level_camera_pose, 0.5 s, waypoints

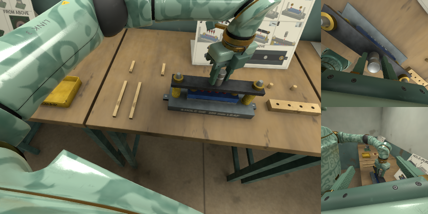R 383 100 178, -91 9 40, 35 -30 89, 110. L 183 350 336, 1 100 0, 94 -1 34, 38. Base. Camera 1331, 0 84 55, 100 0 0
R596525294409509540535470589110 L546587334501600500594499534038 B500500500

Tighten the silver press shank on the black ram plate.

R595525294409509540535470589110 L546587334500600500514500599038
